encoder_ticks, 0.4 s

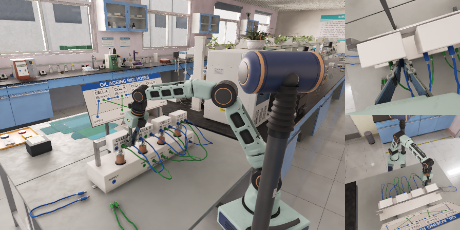R joints -41 26 2 75 -8 61 25, 515 396 222, 30 12 -95, 35 -94 -1, 12. Torso joints 272. Base. Camera -442 663 727, 83 -43 -34, -45 -89 2
1585,2347,2072,2905,1952,2741,2329,12,272,0,0,2048

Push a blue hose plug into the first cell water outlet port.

1586,2347,2071,2906,1952,2738,2329,24,272,0,0,2048
